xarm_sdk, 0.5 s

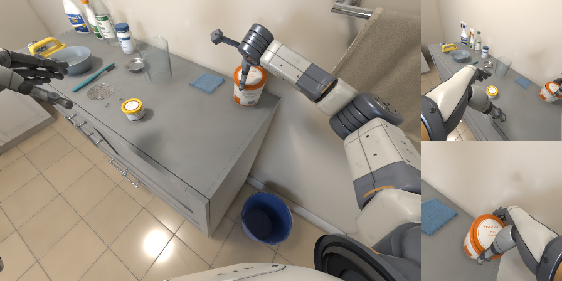R 612 -231 115, 22 -4 -97, 79 -57 20, 96, tips 15 -16 121, 21 110 122, 4 111 122, -13 108 121, -28 103 103. L 447 228 254, 28 -71 -65, -95 -29 -9, 96, tips 15 12 123, 21 -106 124, 4 -106 125, -13 -107 122, -28 -104 102. Camera 111 -12 467, 57 -10 -82, -17 -99 0
right.set_servo_cartesian([612.3, -231.0, 114.8, 168.1, -5.3, 55.2])
right.set_gripper_position(850)
right.move_thumb(15.4, -16.5, 121.5)
right.move_index(21.0, 110.0, 121.8)
right.move_middle(3.9, 111.4, 122.1)
right.move_ring(-12.7, 107.9, 121.4)
right.move_little(-28.2, 103.4, 102.6)
left.set_servo_cartesian([447.0, 228.4, 254.4, -172.3, -48.9, -78.8])
left.set_gripper_position(850)
left.move_thumb(15.0, 12.0, 123.1)
left.move_index(21.1, -105.6, 124.2)
left.move_middle(4.0, -106.2, 125.3)
left.move_ring(-12.6, -106.9, 121.5)
left.move_little(-28.2, -104.4, 102.2)

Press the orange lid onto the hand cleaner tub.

right.set_servo_cartesian([617.9, -235.3, 104.1, 168.2, -5.5, 55.1])
right.move_thumb(15.2, -8.2, 123.9)
right.move_index(21.1, 104.5, 123.6)
right.move_middle(3.9, 110.0, 122.4)
right.move_ring(-12.4, 105.5, 122.1)
right.move_little(-28.1, 103.8, 103.3)
left.set_servo_cartesian([446.9, 228.4, 254.3, -172.3, -48.9, -78.9])
